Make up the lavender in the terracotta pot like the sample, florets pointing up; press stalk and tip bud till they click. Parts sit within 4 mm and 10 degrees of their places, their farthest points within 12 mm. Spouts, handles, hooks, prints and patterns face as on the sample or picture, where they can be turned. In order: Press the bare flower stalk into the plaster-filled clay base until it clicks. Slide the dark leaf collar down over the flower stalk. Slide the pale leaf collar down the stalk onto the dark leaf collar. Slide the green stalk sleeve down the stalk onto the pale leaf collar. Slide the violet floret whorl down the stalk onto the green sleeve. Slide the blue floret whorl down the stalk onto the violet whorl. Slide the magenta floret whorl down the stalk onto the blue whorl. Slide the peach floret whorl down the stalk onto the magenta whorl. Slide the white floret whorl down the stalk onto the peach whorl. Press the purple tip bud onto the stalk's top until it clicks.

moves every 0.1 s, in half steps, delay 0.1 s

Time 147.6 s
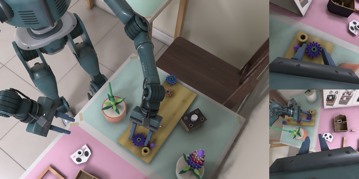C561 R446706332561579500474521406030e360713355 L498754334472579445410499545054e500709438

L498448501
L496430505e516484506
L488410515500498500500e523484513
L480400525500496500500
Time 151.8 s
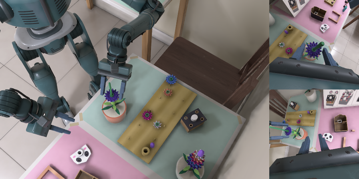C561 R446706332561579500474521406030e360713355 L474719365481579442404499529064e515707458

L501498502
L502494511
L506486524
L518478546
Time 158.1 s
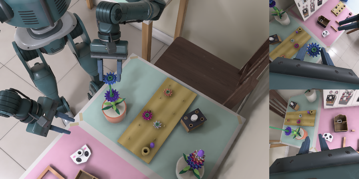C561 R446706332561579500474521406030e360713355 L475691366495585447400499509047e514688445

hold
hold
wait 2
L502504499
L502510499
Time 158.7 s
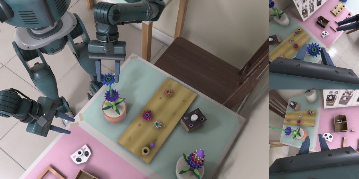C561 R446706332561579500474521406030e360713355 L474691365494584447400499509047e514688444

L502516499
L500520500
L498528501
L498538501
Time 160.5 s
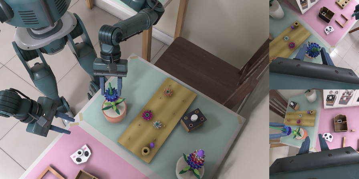C561 R446706332561579500474521406030e360713355 L474714365494584446400499509055e514701451

hold
L500496507
L502490521
L509480539
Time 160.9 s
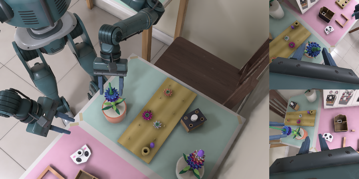C561 R446706332561579500474521406030e360713355 L474714366494584447400499509058e514701452

L518472560
L542488561500496500500
L571520542500494500500
L589552516498494501497
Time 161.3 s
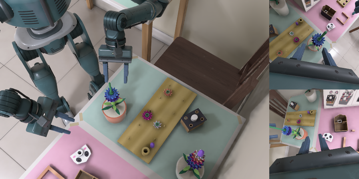C561 R446706332562579500474521406030e360713355 L483712377496584446400499507058e520700464

L592570495498492501500
L581578481497490499500
L569584467497490499500
L555586457497490499500
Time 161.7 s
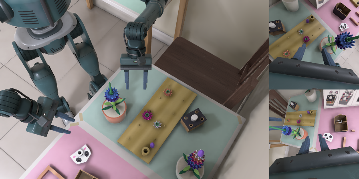C561 R446706332561579500474521406030e360713355 L498725375498583444400499502055e521704473

L544584450497490499500
L530570454497490499500
L516548466
L508526480499496498500
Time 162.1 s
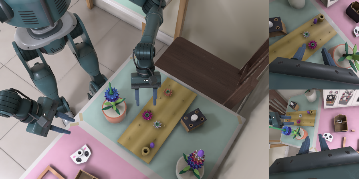C561 R446706332561579500474521406030e360713355 L507741365502582443400498495055e518710470

L502510492
hold
hold
L500500500
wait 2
L499512496
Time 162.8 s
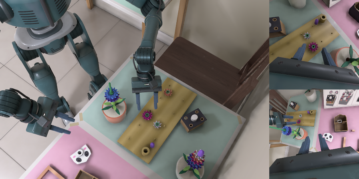C561 R446706332561579500474521406030e360713355 L507743364503582443400499494055e516711469

L501526490
L500542486
L500546486
L500540488
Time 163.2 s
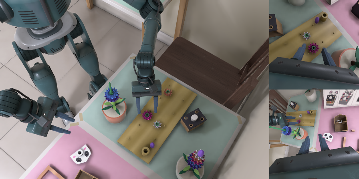C561 R446706332561579500474521406030e360713355 L507750361503582443400499494055e515713467

L500528493
L501516494
hold
hold
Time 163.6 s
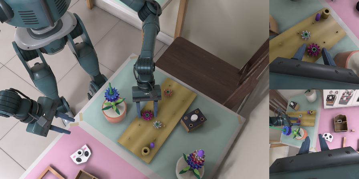C561 R446706332561579500474521406030e360713355 L507755360503582443400499494055e513715466

hold
hold
L500498500500500500485
hold
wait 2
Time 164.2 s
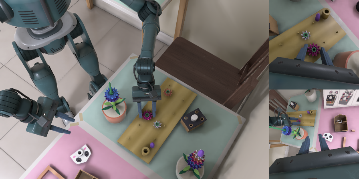C561 R446706332561579500474521406030e360713355 L507755360503582443400499494042e513715466

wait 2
L500498500
L500486500
L500470500
L499448503
L496430505
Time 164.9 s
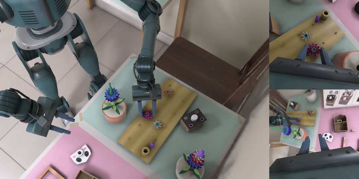C561 R446706332561579500474521406030e360713355 L507752360503582443400499494042e514714466

L490412511500504500500
L482402517500508500500
L475394521500510500500
L472392523501510502500
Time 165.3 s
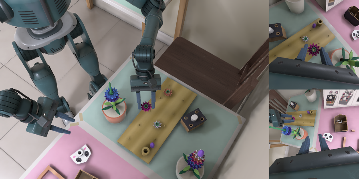C561 R446706332561579500474521406030e360713355 L505734362501582443400499496042e517708466

L469390523501510502500
L467392522500510500500
L456396517500510500500
L444402510500512500500
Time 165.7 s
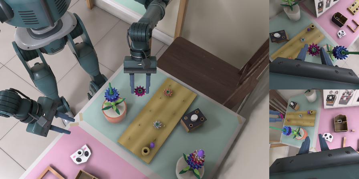C561 R446706332561579500474521406030e360713355 L499712367497582443400499504042e520699464

L428416499500512500500
L421434492500510500500
L422456487501508502500
L434474483501506502500
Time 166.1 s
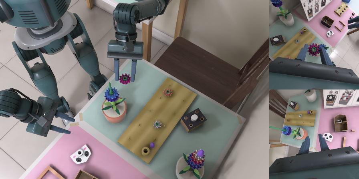C561 R446706332561579500474521406030e360713355 L483693368492582444401499512042e518690452

L452490486500504500500
L472496490
L488500496500502500500
L496500498
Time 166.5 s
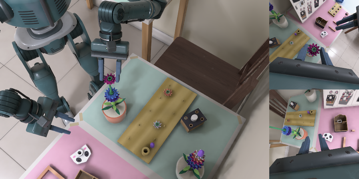C561 R446706332561579500474521406030e360713355 L475691365491582444401499515042e515688447

hold
hold
hold
L500504500
L499510498
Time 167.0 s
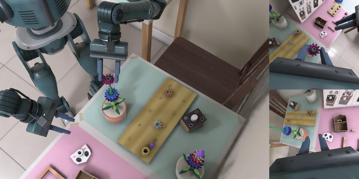C561 R446706332561579500474521406030e360713355 L474691365491582444401499515042e515688447

L499516498
L500522500
L501534502
L500546500e499534513
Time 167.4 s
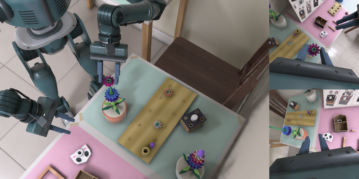C561 R446706332561579500474521406030e360713355 L474694365490582444401499515042e515691448

L500558500
L500562500
L500550500
L500534500
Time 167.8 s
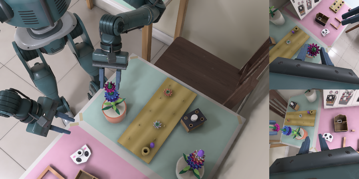C561 R446706332561579500474521406030e360713355 L474705365490582444401499515042e515697451

L498516501
L500506500
hold
hold
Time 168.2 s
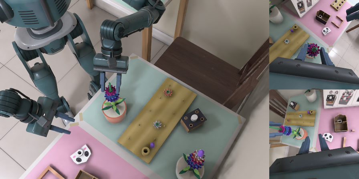C561 R446706332561579500474521406030e360713355 L474709365490582444401499515042e515699452

hold
L500500500500500500511
hold
hold
hold
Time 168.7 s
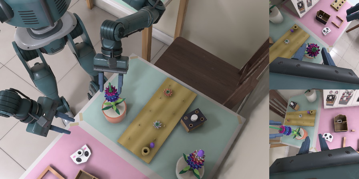C561 R446706332561579500474521406030e360713355 L474709365490582444401499515053e515699452

L500498507
L502492518
L508482533
L513474553
L532488560500498500500
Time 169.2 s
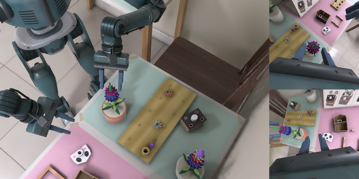C561 R446706332561579500474521406030e360713355 L475708368491582444401499515053e516699454

L558520548500496500500
L577550533503494501496
L584562526503494501500
L585562523
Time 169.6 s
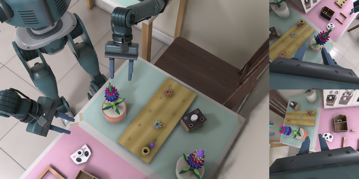C561 R446706332562579501474521406030e360713355 L488712379492583444401499512049e522701472

L585562523500496500500
L584562522500494500500
L586564522500492500500
L584562522502494499500
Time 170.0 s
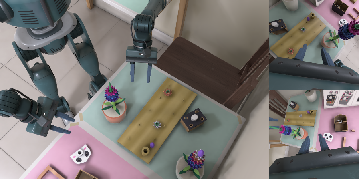C561 R446706332562579500474521406030e360713355 L503723383493583444400498509049e522703483

L584562522502494499500
L581560521500494500500
L576556522500494500500
L561546517
